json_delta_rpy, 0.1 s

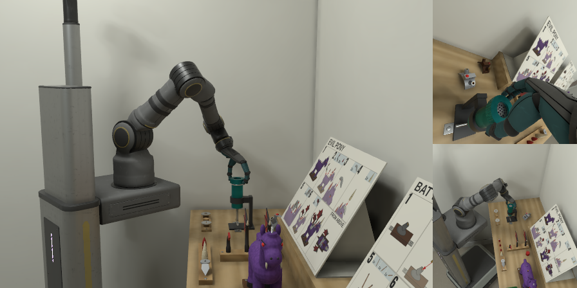R 400 -127 176, 0 1 -100, 11 -99 -1, 56, tips 13 5 105, 20 73 105, 6 73 105. Base. Camera -657 -1263 540, 64 76 -15, 76 -64 0

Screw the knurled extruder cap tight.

{"arm": {"position": {"x": -0.3, "y": 0.5, "z": -0.2}, "rotation": {"roll": -0.1, "pitch": 0.0, "yaw": 6.5}}}
